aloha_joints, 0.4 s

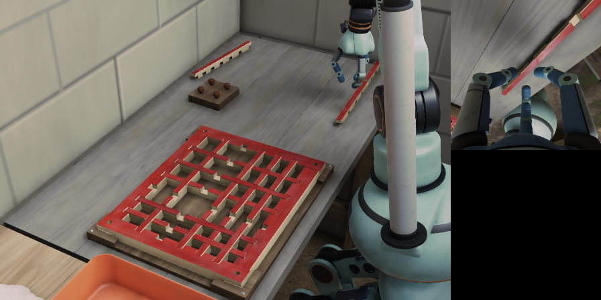R joints 59 6 127 15 42 97, 176 -302 83, 1 0 -100, -98 -22 -1, 34, tips 0 -25 147, 22 12 146, -21 13 147. Torso joints 166. Base. Camera -245 1161 889, 40 -71 -58, -87 -49 0
[1.026, 0.099, 2.220, 0.268, 0.736, 1.702, 0.24, 0.000, -0.025, 0.147, 0.022, 0.012, 0.146, -0.021, 0.013, 0.147, 0.166, 0.000, 0.000, 0.000]

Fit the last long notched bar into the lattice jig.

[1.125, 0.259, 2.075, 0.266, 0.740, 1.790, 0.24, 0.000, -0.025, 0.147, 0.022, 0.012, 0.147, -0.021, 0.013, 0.147, 0.166, 0.000, 0.000, 0.000]
